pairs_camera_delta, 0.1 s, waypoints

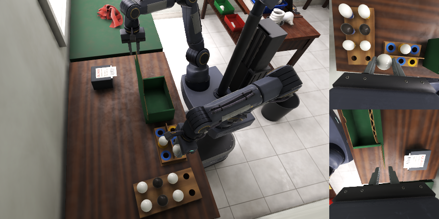R -152 -294 1036, -4 55 83, -98 16 -15, 25. L 55 164 843, -25 58 77, -23 -81 54, 44. Camera 944, 5 -56 -83

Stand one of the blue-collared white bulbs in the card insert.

R: position x=+0 y=+0 z=+0 rotation rx=-0.4 ry=+0.1 rz=+0.0 | L: position x=-39 y=-64 z=+41 rotation rx=+0.5 ry=+0.4 rz=+0.0 grip=-2
